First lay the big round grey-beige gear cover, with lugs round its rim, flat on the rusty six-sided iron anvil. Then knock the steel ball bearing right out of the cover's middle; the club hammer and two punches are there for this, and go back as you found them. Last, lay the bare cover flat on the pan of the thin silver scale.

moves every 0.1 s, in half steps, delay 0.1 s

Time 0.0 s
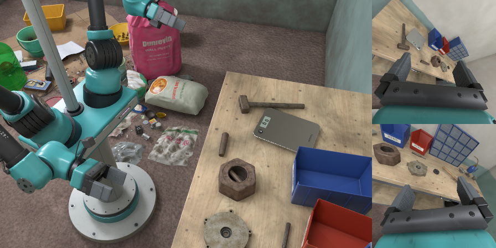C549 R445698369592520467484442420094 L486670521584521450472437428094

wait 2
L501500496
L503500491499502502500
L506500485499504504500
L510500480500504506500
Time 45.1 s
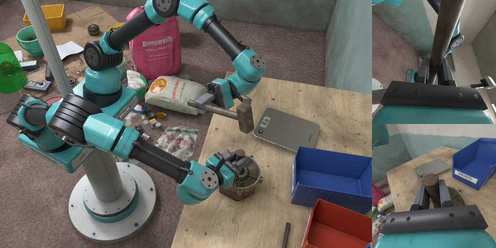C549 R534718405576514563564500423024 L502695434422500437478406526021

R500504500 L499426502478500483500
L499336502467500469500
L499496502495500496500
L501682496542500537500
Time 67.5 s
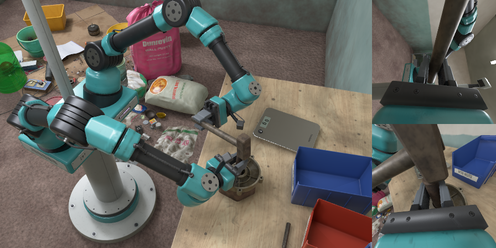C549 R534720405576514563564500423024 L500711440422497437486404522021

R497502501 L499448502494500493500
L503662499543500535500
L501650498537500533500
R500502500 L497428501478500483500
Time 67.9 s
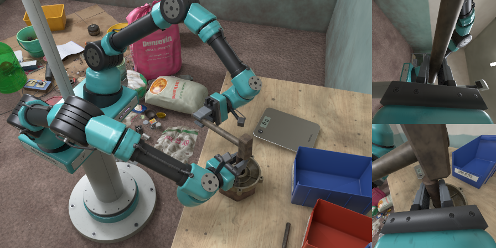C549 R534720405576514563564500423024 L500713440422497437489402518024

L499318502461500466500
L499446502492500493500
L501662498543500535500
L501648498537500533500
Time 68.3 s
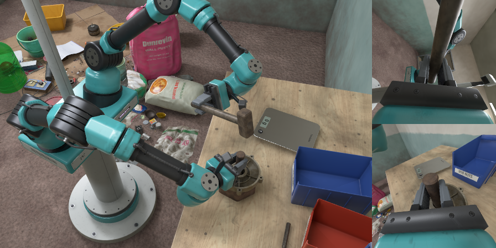C549 R534720405576514563564500423024 L500701440422499437481405525021

L499432502478500483500
L499318502461498466500
L497448501492500493500
L501662498543500535500
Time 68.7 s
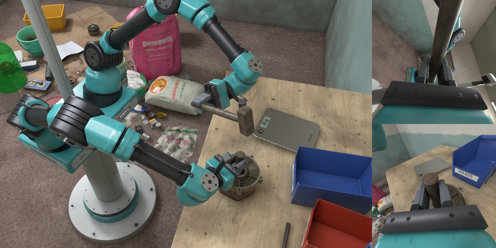C549 R534720405576514563564500423024 L500690440422498437474410535021

L501646498538500531500
L499432504478500483500
L499318504461500466500
L499450502492500493500
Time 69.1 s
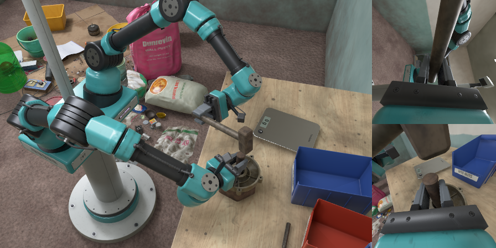C549 R534721405576514563564501423024 L500699440422498437479407529021

L501660498543500535500
L501652498539500534500
L499430502478500483500
R498500499 L499318502462498465500
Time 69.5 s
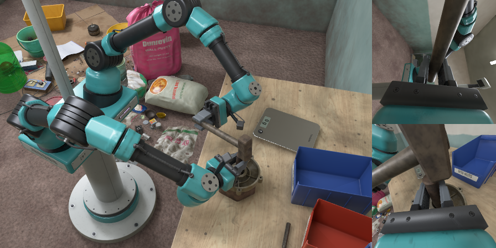C549 R534721405576514563564500423024 L500711440422497437486403522021

L499446502492500493500
L501658498543500535500
L501652498537500533500
R499500502 L497432501478500483500
